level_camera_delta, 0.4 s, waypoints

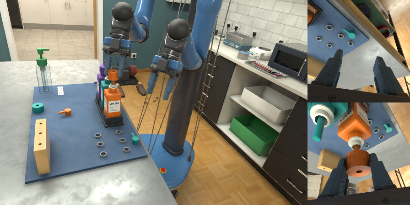R -112 309 722, -6 86 -50, 99 0 -12, 39. L 53 337 656, -21 91 -36, 86 0 -51, 56. Base. Camera 532, 6 50 87, 99 -12 0

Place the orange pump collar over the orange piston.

R500511501500502500497 L499500500 B499500500
